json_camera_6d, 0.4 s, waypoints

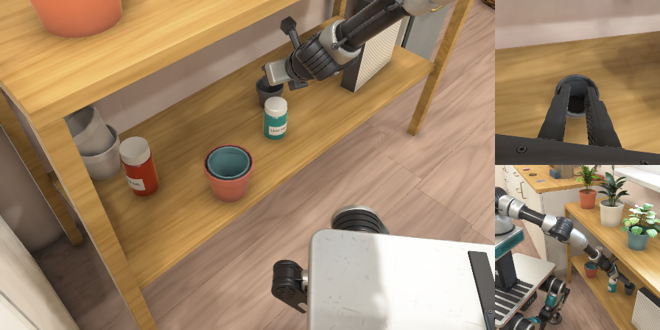R 63 -215 1060, -27 -4 96, 93 -29 25, 22. Camera 755, 0 -66 -75
{"arm": {"position": [0.063, -0.215, 1.060], "rotation": [-0.267, -0.957, -0.116, 0.925, -0.288, 0.248], "gripper": 0.022}}

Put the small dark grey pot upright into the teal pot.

{"arm": {"position": [0.058, -0.214, 1.086], "rotation": [-0.267, -0.957, -0.117, 0.925, -0.288, 0.247], "gripper": 0.022}}
